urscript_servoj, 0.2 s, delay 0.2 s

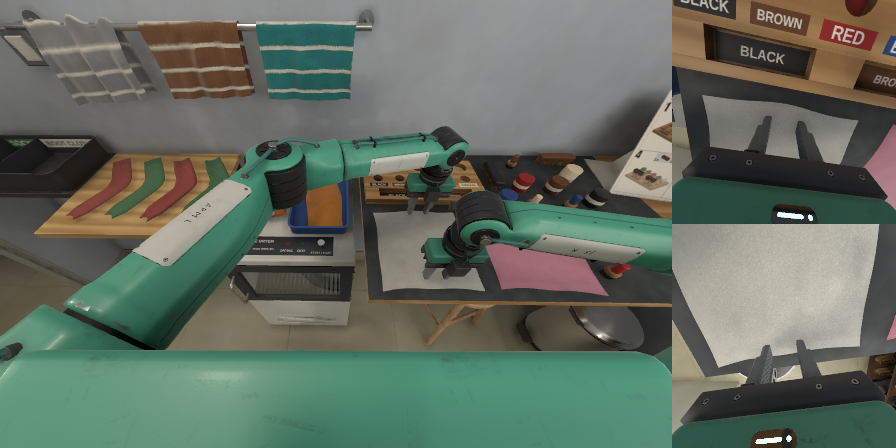R joints 75 63 -87 140 -102 88 -103, 367 -243 885, -1 0 -100, 0 -100 0, 36. L joints 84 -18 -93 54 86 -86 73, 572 -244 884, 0 0 -100, 0 -100 0, 36. Torso joints 600. Base. Head 0 52. Camera 130 -3 1384, 61 0 -79, 0 -100 0
servoj([1.3070, 1.0994, -1.5198, 2.4449, -1.7853, 1.5438, -1.8013]) # right
rq_move(171) # right
servoj([1.4719, -0.3220, -1.6199, 0.9469, 1.5016, -1.5010, 1.2733]) # left
rq_move(171) # left
set_torso([0.600])
set_base([0.000, 0.000, 0.0000])
set_head([0.0024, 0.9065])

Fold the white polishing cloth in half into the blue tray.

servoj([1.2891, 1.0941, -1.5311, 2.4392, -1.8112, 1.5328, -1.7995]) # right
servoj([1.4580, -0.3248, -1.6264, 0.9391, 1.4925, -1.4915, 1.2696]) # left
set_base([0.000, 0.000, 0.0002])
